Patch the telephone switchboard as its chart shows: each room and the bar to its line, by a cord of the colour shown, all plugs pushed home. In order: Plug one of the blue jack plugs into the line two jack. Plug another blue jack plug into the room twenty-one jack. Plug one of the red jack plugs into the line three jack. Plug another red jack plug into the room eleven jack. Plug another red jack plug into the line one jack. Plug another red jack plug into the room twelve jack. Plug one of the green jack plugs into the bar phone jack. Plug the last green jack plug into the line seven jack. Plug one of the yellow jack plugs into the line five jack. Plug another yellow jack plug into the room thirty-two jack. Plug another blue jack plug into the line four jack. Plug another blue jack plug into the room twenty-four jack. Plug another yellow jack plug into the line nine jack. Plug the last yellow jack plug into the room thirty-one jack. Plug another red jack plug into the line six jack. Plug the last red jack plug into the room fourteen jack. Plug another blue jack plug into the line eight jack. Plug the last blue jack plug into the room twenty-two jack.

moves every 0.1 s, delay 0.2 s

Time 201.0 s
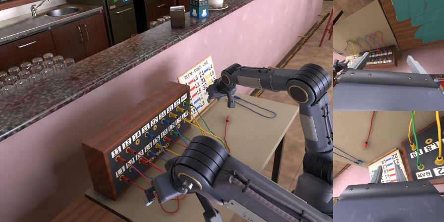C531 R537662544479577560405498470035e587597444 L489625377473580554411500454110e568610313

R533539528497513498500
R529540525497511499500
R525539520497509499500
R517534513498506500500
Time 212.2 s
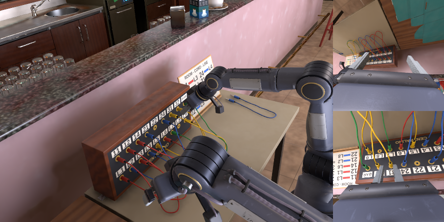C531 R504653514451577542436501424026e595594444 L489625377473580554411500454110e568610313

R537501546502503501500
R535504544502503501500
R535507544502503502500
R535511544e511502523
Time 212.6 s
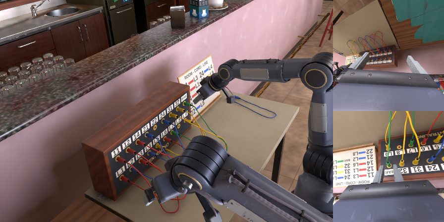C531 R518654534451575545433501426026e602592455 L489625377473580554411500454110e568610313

R535514542502502502500
R534516542502503501500
R535518542502503502500
R534518543502502502500
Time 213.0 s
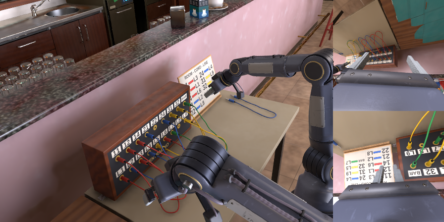C531 R532658553451572548431501428026e607593466 L489625377473580554411500454110e568610313

R535518543502502502500
R535518542501503501500
R535519542501503501500
R534519541502502502500
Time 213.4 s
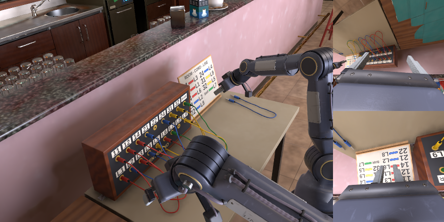C531 R545666571451570552428501430026e609596477 L489625377473580554411500454110e568610313

R535518542502502502500
R536518543502503502500e499517531
R535518541502503501500
R535519542502503501500
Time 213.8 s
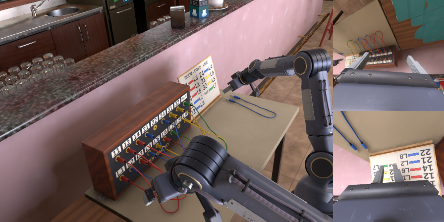C531 R558674590451568555426501433026e610602490 L489625377473580554411500454110e568610313

R535519541502502502500
R531521537502502502500
R528525533
R517524521501502501500
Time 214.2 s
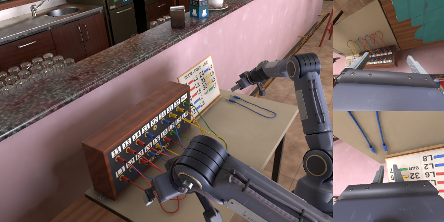C531 R572682608451566558424500435026e609611503 L489625378473580554411500454110e568610313

R509521509
R502511501
R501503499
R500499499
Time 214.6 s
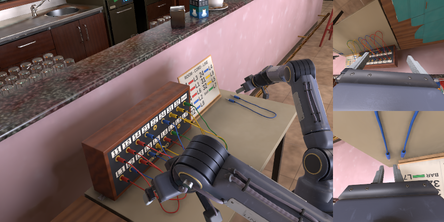C531 R579692618452564560422500437026e611620513 L489625378473580553411500454110e568610313

hold
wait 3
R500499498
hold
hold
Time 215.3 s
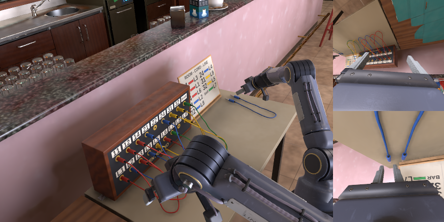C531 R579693618452564560422500437026e612621513 L489625378473580553411500454110e568610313

hold
R499504501500498500500
R497510502500496500500
R496514502
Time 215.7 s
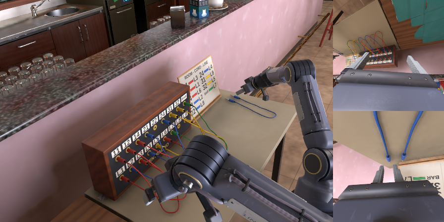C531 R579693618452564560422500437026e612620513 L489625378473580553411500454110e568610313

R496512501500498500500
R498511501
R500510501
R500506500
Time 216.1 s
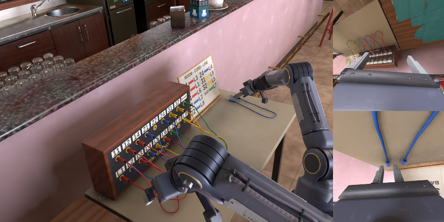C531 R578699619450564557425500434026e612624516 L489625378473580553411500454110e568610313

hold
hold
R500499499500500500474
hold
hold
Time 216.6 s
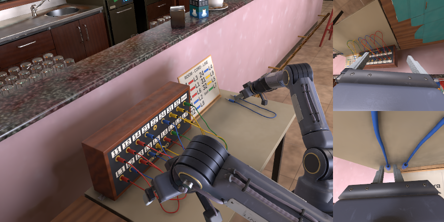C531 R577701619450564557425500434026e612626517 L489625378473580553411500454110e568610313

hold
hold
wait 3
R500489499
R498478496500499500500e496490492
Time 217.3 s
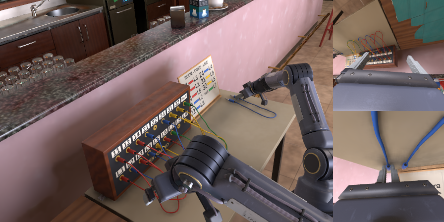C531 R577701619450565557425500434011e612626517 L489625378473580553411500454110e568610313

R492468487501498500500e495481484
R484466476500497500500
R476468467500497500500
R472475461500497500500
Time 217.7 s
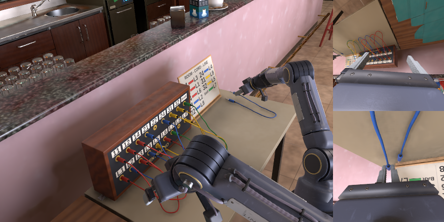C531 R575693616448564557426500433011e611621514 L489625378473580553411500454110e568610313

R470478458500497500500
R470478457500496500500
R469477457500496500500
R469478457500496500500
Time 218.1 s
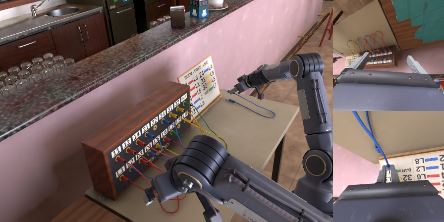C531 R564682599446564555429500430011e611609501 L489625378473580553411500454110e568610313

R469478457499496500500
R470479458499497500500
R470478457500497500500
R469478457500496500500
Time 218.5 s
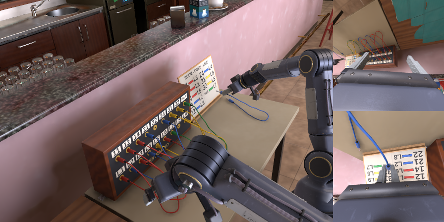C531 R552673581443564551433500426011e614601489 L489625377473580553411500454110e568610313

R470478458500496500500
R470478458500497500500e504491477
R470478458500497500500e503492478
R468478457500497500500
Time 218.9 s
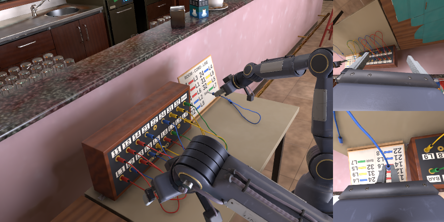C531 R541665565441564549436501423011e618596478 L489625377473580553411500454110e568610313

R467479457500497501500
R466481458499497501500
R464486460499497500500
R462492462500497500500
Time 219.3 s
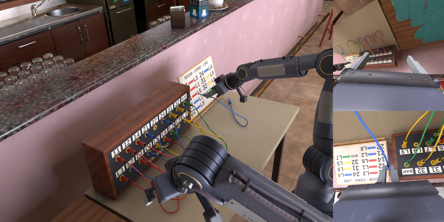C531 R527656545439564547440500420011e619593470 L489625377473580553411500454110e568610313

R467508470
R476524479500498500500
R488536490
R497541497
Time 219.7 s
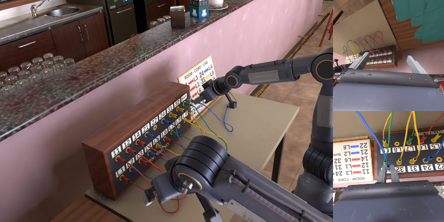C531 R513656531438564545442501418011e612592463 L489625377473580553411500454110e568610313

R500542499
R499539497
R495532493
R492525489
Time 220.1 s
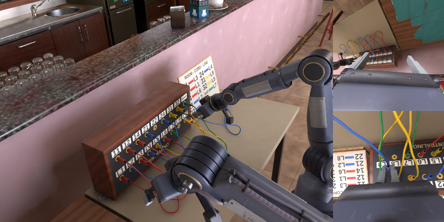C531 R511673529437564544443500418011e603593464 L489625377473580554411500454110e568610313

R491519489
R492514491
R496509495
hold
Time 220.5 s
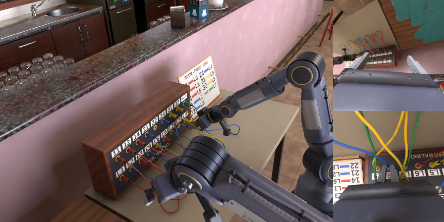C531 R508683525437564544443500418011e595595465 L489625377473580554411500454110e568610313

R501500500
hold
hold
hold
hold
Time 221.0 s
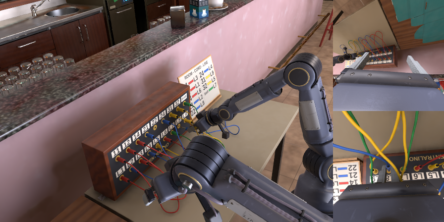C531 R507685524437564544443500418011e593596465 L489625377473580554411500454110e568610313

R502499501
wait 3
R500499501
R498499502
R496499503
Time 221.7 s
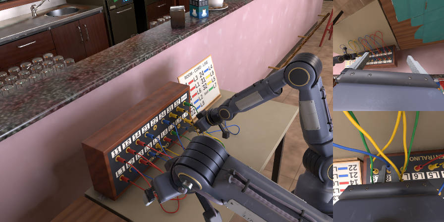C531 R507685524437564544443500418011e593596465 L489625377473580554411500454110e568610313

R496499503
R496499503
R496499504
R496500504
